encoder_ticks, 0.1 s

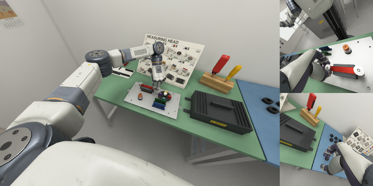R joints 124 105 -101 128 76 -82 35, 395 -456 188, 0 0 -100, 98 -21 0, 28, tips 15 26 125, 24 68 125, 7 68 125, -10 40 66, -21 40 60. L joints 87 22 -90 60 123 -100 -108, 560 111 73, 0 -1 -100, 85 53 -1, 17, tips 16 -30 124, 24 -61 125, 6 -63 125, -10 -43 56, -22 -42 51. Torso joints 620. Base. Head 23 49. Camera 122 31 509, 60 26 -76, 39 -92 0
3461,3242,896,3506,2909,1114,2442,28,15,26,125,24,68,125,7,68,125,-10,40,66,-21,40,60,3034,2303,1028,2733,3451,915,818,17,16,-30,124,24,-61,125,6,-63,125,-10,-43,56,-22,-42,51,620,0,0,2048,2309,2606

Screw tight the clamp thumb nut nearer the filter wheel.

3462,3241,898,3510,2910,1110,2445,28,15,26,125,24,68,125,7,68,125,-10,40,66,-21,40,60,3035,2300,1027,2732,3445,908,816,23,16,-27,124,24,-65,125,6,-67,125,-11,-42,56,-21,-41,52,620,0,0,2048,2307,2606
